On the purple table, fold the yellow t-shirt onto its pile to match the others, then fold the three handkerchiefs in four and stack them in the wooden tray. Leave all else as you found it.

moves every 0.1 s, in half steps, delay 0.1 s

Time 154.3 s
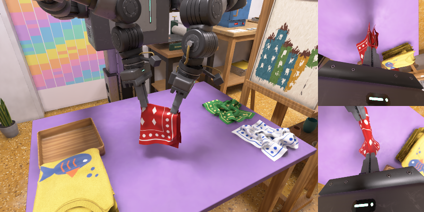C531 R488586389521596483462492408002e427492373 L511586380473596501465492407002e557507433

hold
hold
hold
hold
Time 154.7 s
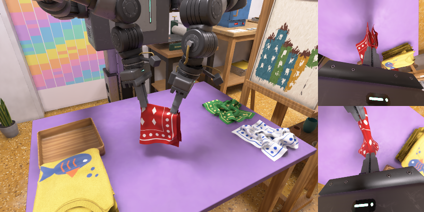C531 R488586389521596483462492408002e427492373 L511586380473596501466492406002e557507433

hold
hold
hold
hold
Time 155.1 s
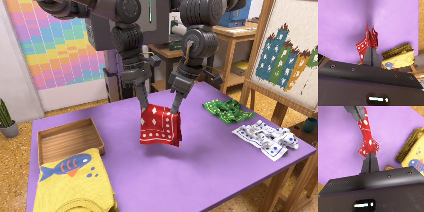C531 R488586389521596483462492408002e427492373 L511586380473596501466492406002e557507433

hold
hold
hold
hold
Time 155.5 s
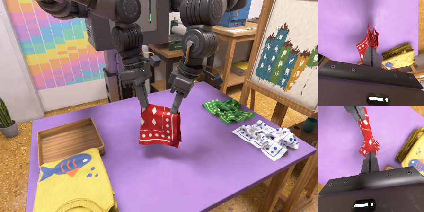C531 R488586389521596483462492408002e427492373 L511586380473596501466492406002e557507433

hold
hold
hold
hold
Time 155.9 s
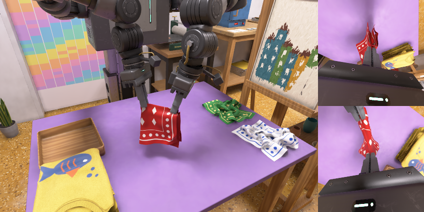C531 R488586389521596483462492408002e427492373 L511586380473596501466492406002e557507433

hold
hold
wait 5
R497490500 L497490500
R493480500497500500500 L493478500497498500500
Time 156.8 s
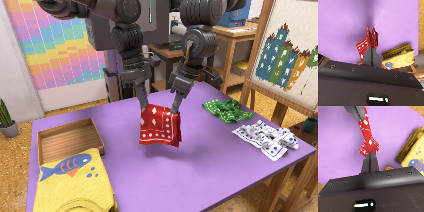C531 R488586389521596483462492408002e427492373 L511586380473596501466492406002e557507433

R486466499494500501500 L488466499495498504500
R483460499493500502500 L486458499493496502500
R486462499495500504500e496460512 L487462500495496504500
R490472500495500504500e500468510 L489472501
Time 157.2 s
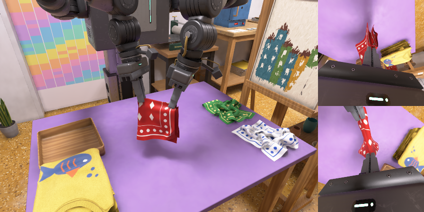C531 R485579389520596479462488408002e425485375 L509579380472596497468488406002e559503435

R496486499e501484506 L496486499499498502500
Re499494502
hold
hold
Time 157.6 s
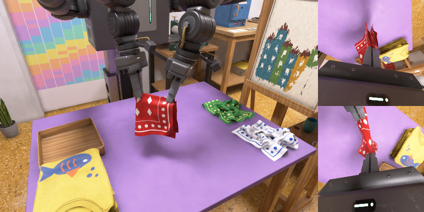C531 R484577388519596478462486409002e425483375 L508577380471596496469487406002e559502435

B500500499
B500500493
B500500482
L497500500 B500500469
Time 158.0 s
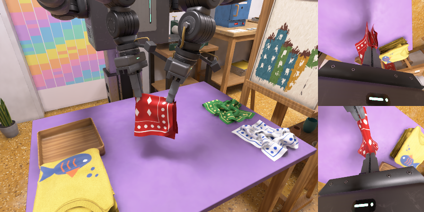C531 R484577388519596478461486409002e424483376 L507576379471596496469487406002e559502434

R496500499 B500500457
R493500500 L493500500 B500500447
B500500437
L497500500498502499500 B500500430
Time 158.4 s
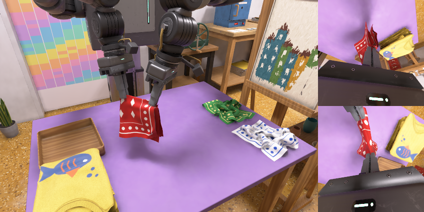C531 R470577386516596476451486414002e409483380 L492577375471596500458487410002e550502423

B500500425
B500500421
R499498502 L497498500 B500500419
B500500420
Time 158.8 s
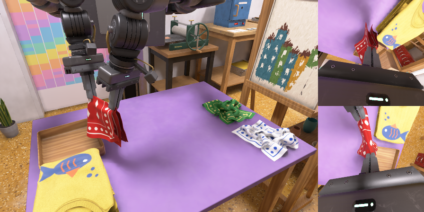C531 R443577386511596473434486426002e383483393 L463577370472596506439487422002e529502406

B500500423
B500500430
L504500501 B500500437
R503500500 B500500447
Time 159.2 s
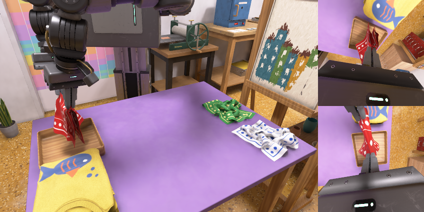C531 R416577392505596471419486443002e359483413 L431577373474596512423487437002e504502392

B500500457
R503500500 L503498500 B500500470
B500500482
L504500498
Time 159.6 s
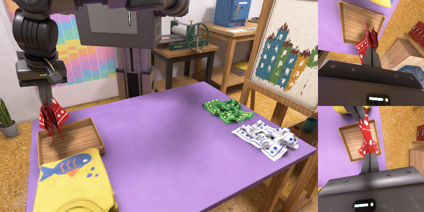C531 R402577399501596471412486454002e348483426 L414577377475596515416487448002e489502387

R504498498 L506500499
R504500498
hold
hold
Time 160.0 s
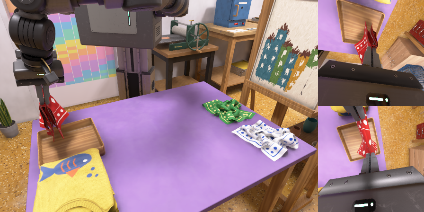C531 R401577399500596471412486455002e347483427 L414577377475596515415486448002e488502386

hold
L500500500
hold
hold
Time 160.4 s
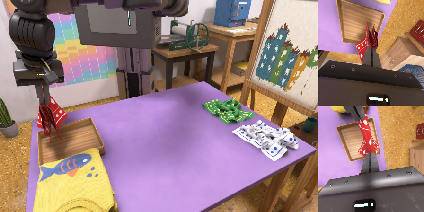C531 R401577399500596471412486455002e347483427 L413577378475596515415487448002e488502387

hold
hold
R491500495498502503500 L491500495498500503500
R481502488495502506500 L481502488495498506500
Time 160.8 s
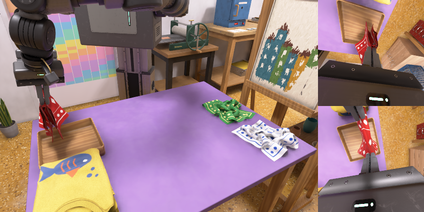C531 R401577399500596471412486454002e348483427 L414577377475596515415486448002e488502387

R473504479493504510500 L472506481493498510500
R464508475491504511500 L464508475490496513500
R455514470486506515500 L456514469488494516500
R450522467484508518500 L448520465485494519500
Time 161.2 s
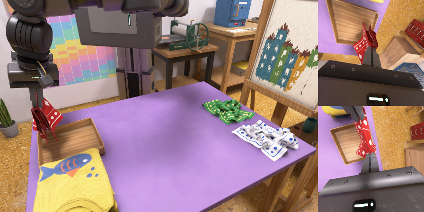C531 R396578395494594466412479457002e348483427 L408578374469595510417479448002e487504387

R450526467484508521500 L448526465483494519500
R449528468484508521500 L448528465483494519500
R448532470484506518500 L449534468483494519500
R449538471485506516500 L446538471484496518500
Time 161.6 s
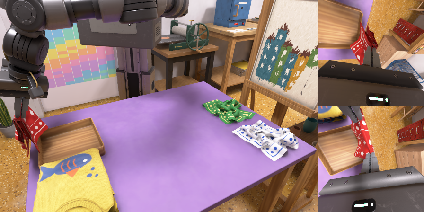C531 R385583388480588457414463465002e350488424 L398583367458591499423463448002e485510387

R455546476486506515500 L455544476485496516500
R466552482487506513500 L466550482486496515500
R485550493491504508500e519540482 L486550492
R502542501e522532484 L503544500496498505500
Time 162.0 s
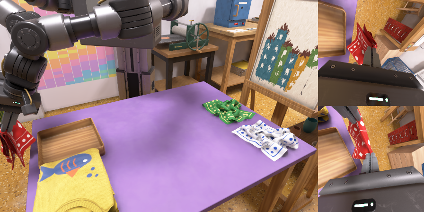C531 R376592383470581450417452473002e352497421 L388592361448585489429450450002e482520388

R512532507 L511534506
R514526508 L511526509
R508514506 L506514505
hold
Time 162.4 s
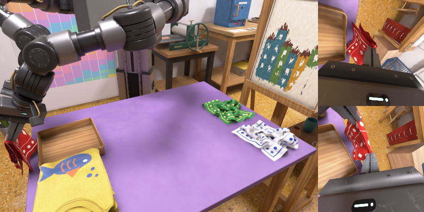C531 R377599384468580449417450474002e356502418 L390599362446583487431448450002e484525387

hold
hold
R503502502 L506502502
R508508503 L509506505
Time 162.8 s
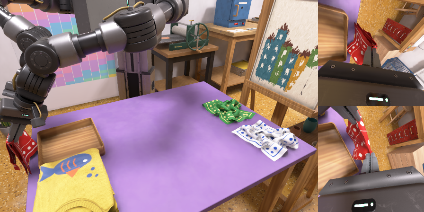C531 R378600384468580449417450474002e356503418 L390600362447584487431448450002e485526387

R514514508 L515514507
R518516509501500498500 L518518509501500498500
R523520513 L523522513
R526526515503500500500 L529524515501502498500
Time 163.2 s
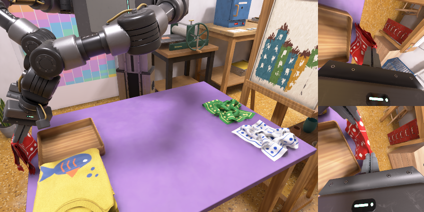C531 R380603385468580449417451474002e358505417 L392603364447584487430448450002e487528387

R529526518503498500500 L531526516503502500500
R532526517e540510488 L533526516503500500500e526508492
R531524519502500497500e548500487 L532524517504500498500e522506494
R532522517504500498500e544504488 L532522517
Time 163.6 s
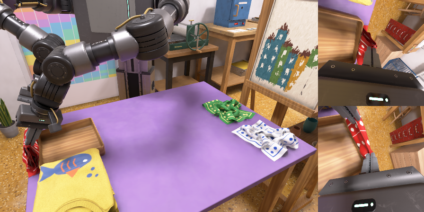C531 R386608389470581450417452472002e365509414 L398608367448584489430450450002e493530385

R531520519505498496500e525510494 L531522519504502495500
R533522520506498495500e519516495 L531522519505502494500
R531520519505498494500 L532520517505502494500
R534520518505498494500 L534520518506502495500
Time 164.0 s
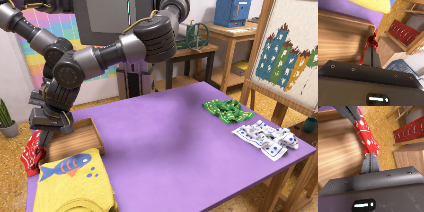C531 R393613392472583452416455470002e372511413 L405612370450586492428453449002e498532385

R535518520506496492500 L537518518508502493500
R535518520508496493500 L535518520506502492500
R534518521506498495500 L534518518506502492500
R533518520505498494500 L534518518506502492500
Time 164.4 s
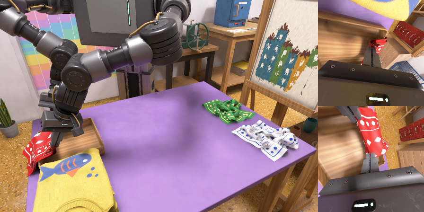C531 R400617396477587455415460466002e374514412 L412617374454589496425459448002e502533384

R534518518506496492500 L534518518506502492500
R534518518507496490500 L534520518506502492500
R533520520507496490500e495526504 L534520518507502490500
R533520520507498490500e492528501 L534520518507504490500
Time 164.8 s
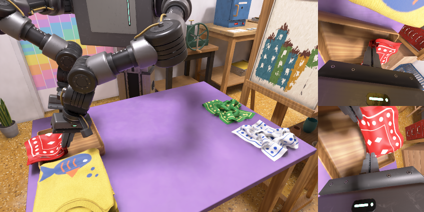C531 R407620400483589459414466463002e376518412 L419620378459591501422465447002e505534384

R533520520507496490500 L534520518507504490500
R534520518507496490500 L534520518507504488500
R534518518507496490500 L535518520507502488500
R535516520507496488500 L534516518507502490500
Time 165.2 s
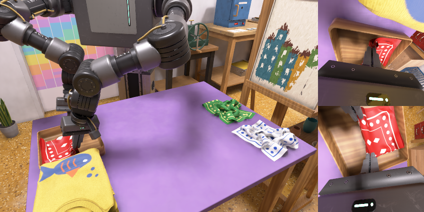C531 R413625404489592463413474459002e375523412 L426625382465594507419473448002e507535384

R529512518506498489500 L529514518506502492500
R526510515503498492500 L525510514503502492500
R519506512504498495500 L520506510502502494500
R514504508 L515504507504502495500
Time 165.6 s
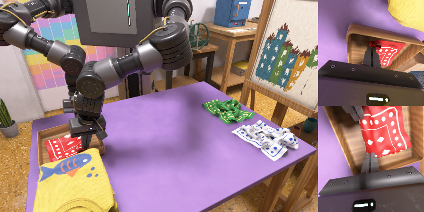C531 R420628408496594467412481457002e375527412 L432628386471595511417481448002e508536384

R508502503501500498500 L509502505
R503502502
hold
hold
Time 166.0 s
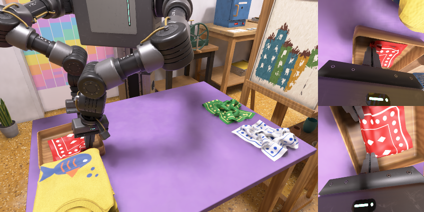C531 R422628409498595468412483456002e376528412 L434628387473595512416483448002e509536384

hold
R500500500500500500520 L500500500498500499520
hold
hold
hold
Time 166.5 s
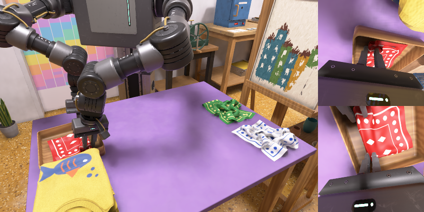C531 R422628409498595467412483456015e376528412 L434628387473596512416483448022e508536384

hold
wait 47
R500490503501500498500 L500490500
R498480506 L501480498501500498500
R498468509501498498500 L502468497
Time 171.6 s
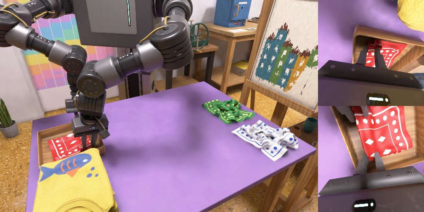C531 R422627409498595468412484456022e375527412 L434627387474596512416483448022e508536384

R500458510502498497500 L505458496502500497500
R503450512504498495500 L512450494502500497500e506456492
R505446516505500496500 L516446492502502497500
R510444520506500499500 L522444491499504494500
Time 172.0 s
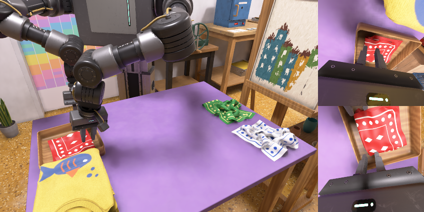C531 R422618411501595470412487455022e373521412 L436618386475596513416486448022e509529382

R514446521507502500500e520446497 L529446492498504493500
R521450521510502500500e527446498 L534448491495502494500
R527452523512502501500 L540452490495504494500
R532454527512502501500 L546454490495504494500
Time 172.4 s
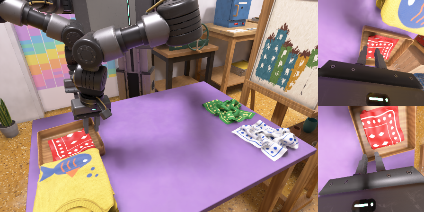C531 R425607416501597475411489455022e376510412 L442607384480597511414488450022e513520381

R536456528509502502500 L551456489498504493500
R535464527509502502500 L550464491498502493500
R533472523509502502500 L546472493498502496500
R525480517 L535482494498502496500
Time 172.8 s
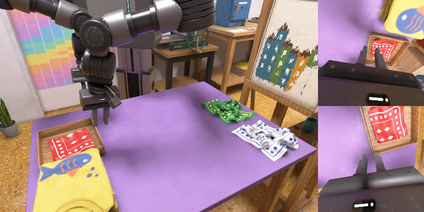C531 R432599421499598482411491456022e384501412 L452599382484598509412490453022e520512381

R519486512504500501500 L524488495
L512494497
R502498504
hold
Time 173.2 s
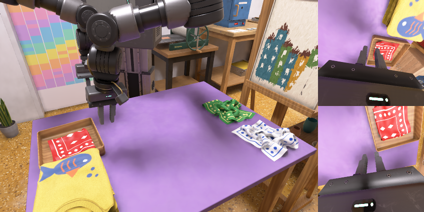C531 R435596423499599484411492456022e388499412 L457597381485599509412491453022e524510382

R500500500
hold
B499500506
B498500516
B497500528
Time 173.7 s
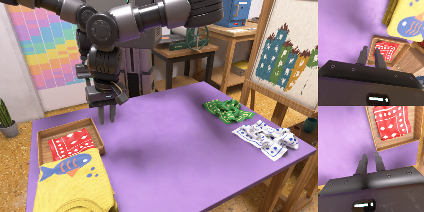C531 R435596423499599484411492455022e389499412 L457597381486599509412491453022e525510382

L506498502 B495500539
R504500501 B494500550
B492500559
B491499567
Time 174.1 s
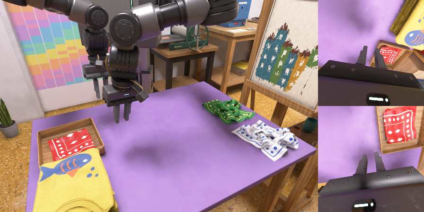C531 R445597423501599484416492446022e399499407 L471597384485599508417492444022e538510392

L502500501 B491499573
R502498501 B491499578
B490499580
B489499582
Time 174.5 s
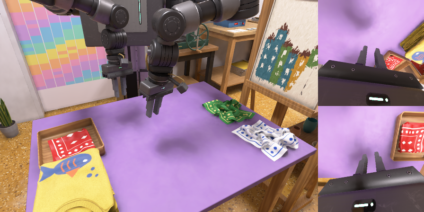C531 R463596426504599485429492430022e422499401 L497597393483599504431491428022e561510414

L499498502498500499500 B489499582
B490499579
B490499576
B491499571
